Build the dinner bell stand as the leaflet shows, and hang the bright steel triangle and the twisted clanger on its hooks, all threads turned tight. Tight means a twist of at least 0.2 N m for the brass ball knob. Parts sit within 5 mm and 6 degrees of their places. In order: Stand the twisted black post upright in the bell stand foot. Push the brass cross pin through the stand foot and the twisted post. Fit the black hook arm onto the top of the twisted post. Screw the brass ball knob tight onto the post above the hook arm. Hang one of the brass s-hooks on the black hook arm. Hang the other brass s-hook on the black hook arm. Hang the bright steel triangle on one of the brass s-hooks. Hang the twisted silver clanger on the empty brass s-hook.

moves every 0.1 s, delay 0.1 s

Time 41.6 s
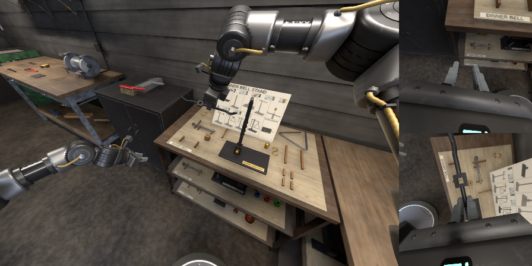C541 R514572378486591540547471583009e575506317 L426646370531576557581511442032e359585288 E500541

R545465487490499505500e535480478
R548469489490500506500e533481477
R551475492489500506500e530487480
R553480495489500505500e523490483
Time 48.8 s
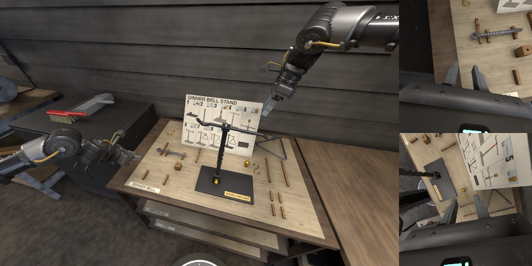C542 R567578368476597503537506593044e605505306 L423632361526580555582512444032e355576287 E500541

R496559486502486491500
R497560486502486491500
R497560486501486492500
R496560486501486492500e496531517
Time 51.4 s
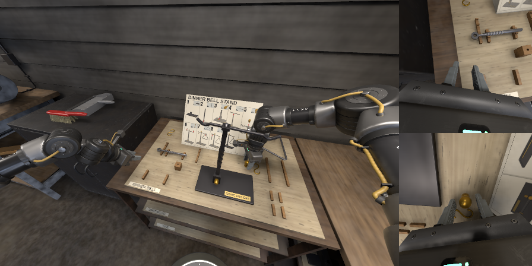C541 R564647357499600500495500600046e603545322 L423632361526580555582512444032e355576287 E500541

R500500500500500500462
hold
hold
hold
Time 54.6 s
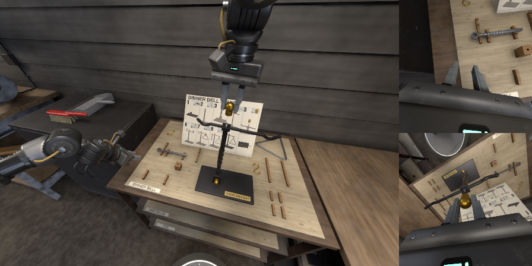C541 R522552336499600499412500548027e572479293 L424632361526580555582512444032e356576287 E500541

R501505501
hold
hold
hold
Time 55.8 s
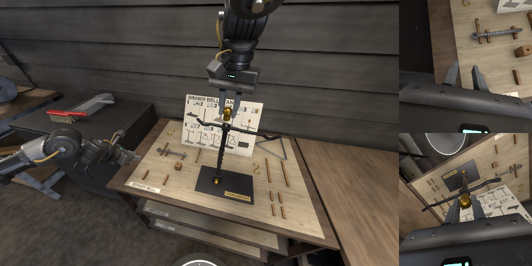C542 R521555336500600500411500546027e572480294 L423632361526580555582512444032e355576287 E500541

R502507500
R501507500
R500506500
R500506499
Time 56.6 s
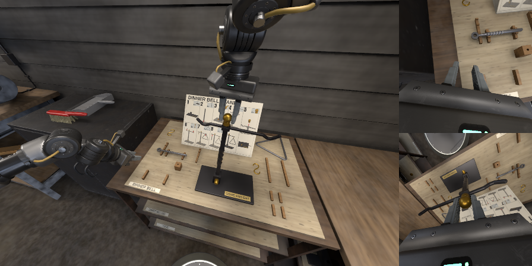C541 R522560336500600500411500546027e574483297 L423632361526580555582512444032e355576287 E500541

hold
R501501500500513500500
R501501500500528500500
R501501500500543500500e503505505
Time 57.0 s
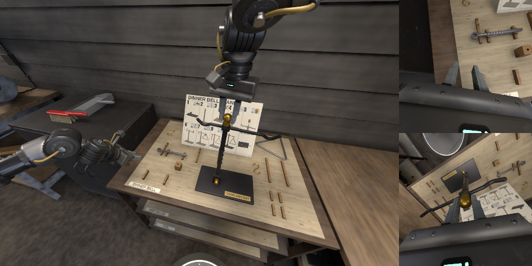C541 R522560336500600500417500555027e574483297 L423632361526580555582512444032e356576287 E500541

R500501500500552500500e501501501
R500502500500556500500
R500502500500558500500e500500500
R501502501500557500500
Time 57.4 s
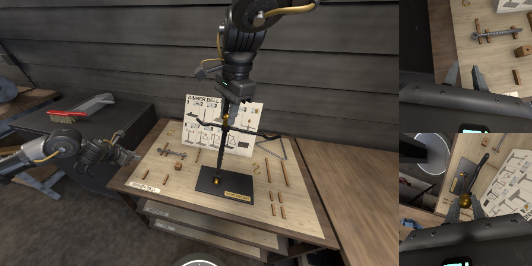C541 R522560336500600500471500596026e575484299 L423632361526580555582512444032e355576287 E500541

R501502501500558500500e500499499
R501502501500558500500e500500500
R501502500500558499500
R501502500500557499500e499500500
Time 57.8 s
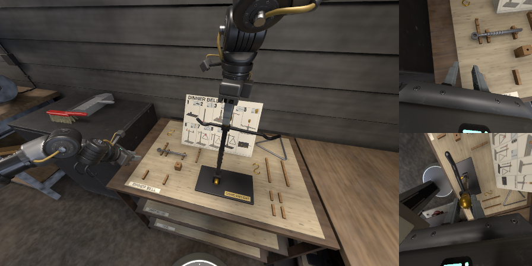C541 R522560336499600500547501588026e575484298 L423632361526580555582512444032e355576287 E500541

R501501501500558499500
R501501501500558499500e498498498
R501501501500558499500
R501502500500558499500e498498499
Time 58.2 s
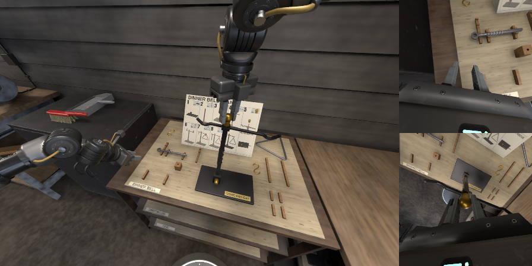C541 R522560336499600500596501530026e575485299 L423632361526580555582512444032e355576287 E500541

R501502500500558499500e499499499
R501502500500557499500e499500500
R501502500499558499500e498500500
R501501501499558499500e498500500
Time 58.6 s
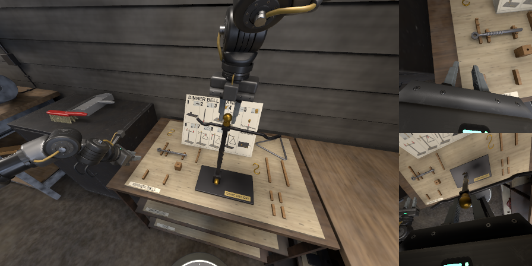C541 R522560336499600500588501453026e575484299 L423632361526580555582512444032e355576287 E500541

R501501500499557499500e498499499
R501501500499558500500e500501502
R501501500499558500500e499499499
R501501500499557500500
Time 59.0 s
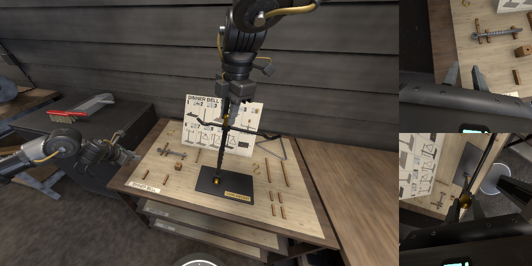C541 R522561336499600500530500405026e575484298 L423632361526580555582512444032e356576287 E500541

R500502499499558499500e499500500
R500502500499558499500e499500500
R500502500500558500500e499500500
R500502500500557500500e501501500
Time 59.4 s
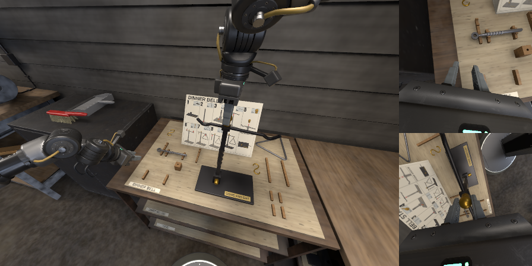C541 R522561336500600500454500411026e575484298 L423632361526580555582512444032e355576287 E500541

R501502500500556500500
R501501500499548500500
R501501501499539500500e501505505
R500501501500523500500
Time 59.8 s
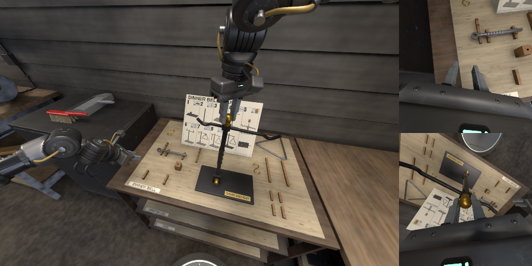C541 R522560336499600500407499463026e576485299 L423632361526580555582512444032e355576287 E500541

R500501500
hold
hold
hold
R500502500500486500513
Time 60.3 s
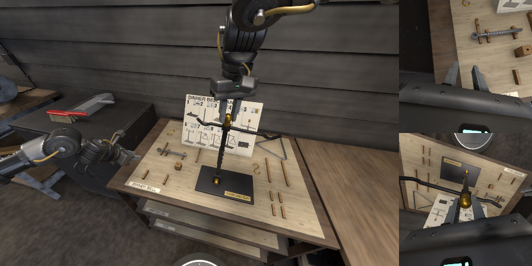C541 R522560336499600500403499476026e576486300 L423631361526580555582512444032e355576287 E500541

R500502500500472500500
R500502500500456500500
R500502500500447500500e496492492
R500500500500441500500
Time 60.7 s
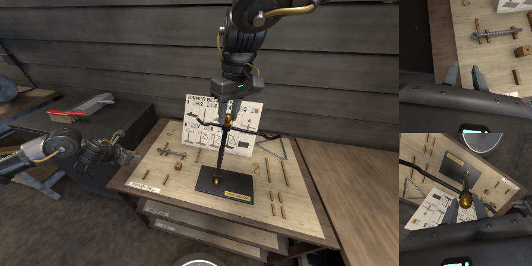C541 R522561336499600500415499447040e575485299 L423632361526580555582512444032e355576287 E500541

R500499500501441500500
R500499499501442500500
R500499500500441500500e495490489
R501500500500442500500
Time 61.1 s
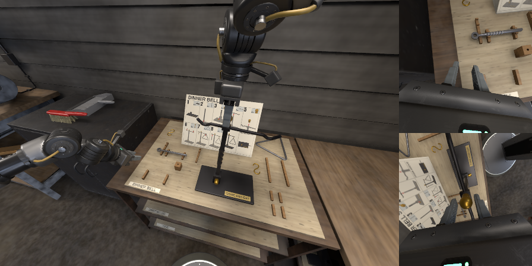C541 R522561336500600500479500402039e574482296 L423632361526580555582512444032e355576287 E500541

R500500500500442501500
R500500500500441501500e495492489
R500499500501441500500
R501499500501441500500e497496494
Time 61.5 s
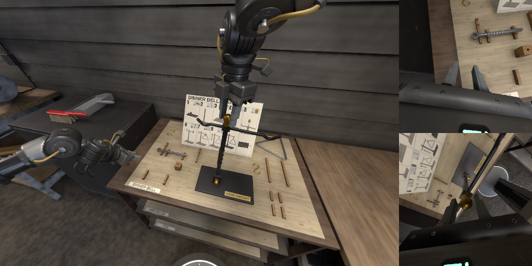C541 R522561336499600499555500417039e571478292 L423632361526580555582512444032e355576287 E500541

R500500499500442500500e502501501
R500500500500442501500
R500500501500442500500e501500501
R500500500501441500500
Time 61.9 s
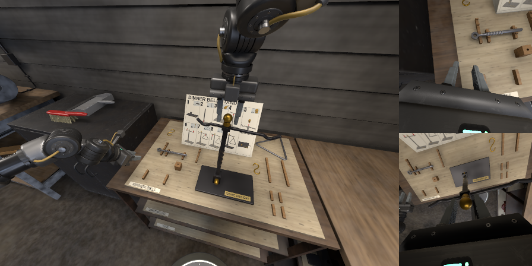C541 R522561336499600499598500482039e570477290 L423632361526580555582512444032e355576287 E500541

R500500500501441500500e501501501
R500500500500441500500
R500500500500442500500e501501500
R501500500500442500500
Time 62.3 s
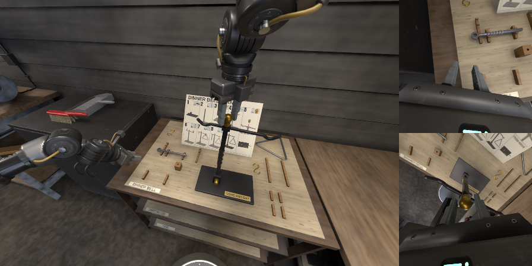C541 R522561336500600500581500558039e570477290 L423632361526580555582512444032e355576287 E500541

R501500500500442501500e503502502
R500500500500441501500
R500500500500441501500e502502503
R500500499500442500500
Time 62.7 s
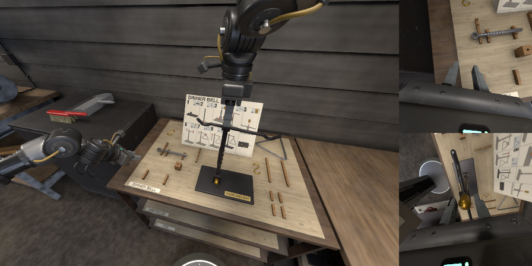C541 R522561336499600500515500599039e570477290 L423632361526580555582512444032e355576287 E500541

R500500499501441500500e501501502
R500500500501441500500
R500500500500442500500
R501499500500450500500
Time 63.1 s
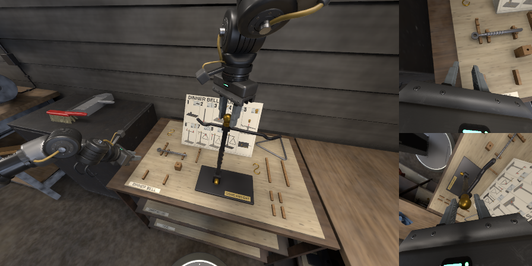C541 R522561336499600500440500580039e570477290 L423632361526580555582512444032e356576287 E500541

R500499500500460500500
R500499500500477500500
R500500500
hold
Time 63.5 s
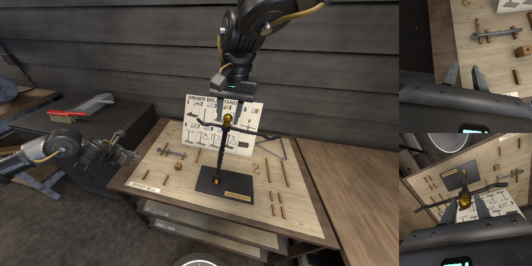C541 R522561336500600500407500536039e568475288 L423632361526580555582512444032e355576287 E500541

hold
R500500500500513500461
R500500499500527500500
R500500500500542500500
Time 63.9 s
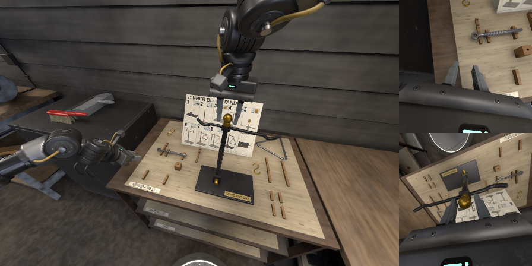C541 R522561336500600500408500540039e568475288 L423632361526580555582512444032e355576287 E500541

R501500500500551500500
R501500500500556500500
R500500500500558500500
R500500500500558500500
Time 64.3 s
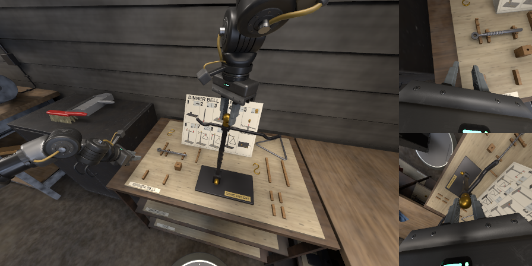C542 R522561336500600500450500587026e571478291 L423632361526580555582512444032e355576287 E500541

R500500500500557500500
R500500500500557500500
R500500500500558500500e504507508
R500500500500558500500
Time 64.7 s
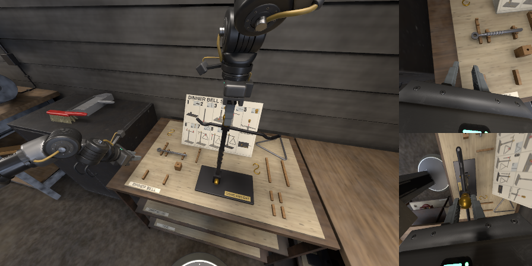C541 R522561336500600499526501597026e574481295 L423632361526580555582512444032e355576287 E500541

R500500500500557499500
R500500500500557499500
R500500500500557499500e501501501
R501500500500557499500
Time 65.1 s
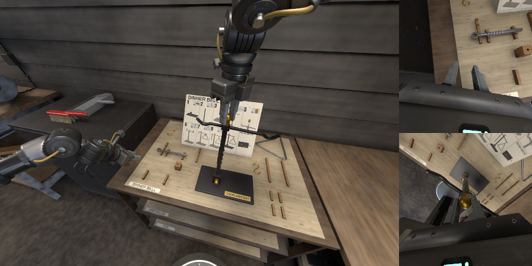C541 R522561336499600499586501550026e575485299 L423632361526580555582512444032e355576287 E500541

R501500500500557499500e499498498
R501500500500557499500e499499499
R500501500500557499500e499499499
R500500500500557499500e498499499
